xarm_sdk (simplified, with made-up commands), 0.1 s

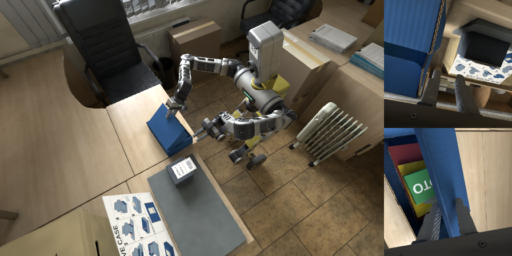R 548 -147 914, 59 4 -81, 81 7 59, 25. L 469 29 862, 99 9 -13, -9 99 -4, 24. Base. Camera 717 485 1806, -23 -47 -85, -87 49 -4
right.set_servo_cartesian([548.1, -146.5, 913.9, 144.0, 0.3, 94.6])
right.set_gripper_position(193)
left.set_servo_cartesian([468.5, 29.0, 861.5, -161.6, 81.9, -156.4])
left.set_gripper_position(188)
base.move(0.0, 0.0, 0.0)

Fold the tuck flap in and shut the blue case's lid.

right.set_servo_cartesian([539.1, -147.4, 891.8, 135.8, -0.2, 94.6])
right.set_gripper_position(183)
left.set_servo_cartesian([468.1, 32.9, 860.4, -162.2, 81.9, -156.8])
base.move(-0.1, -0.1, 0.0)
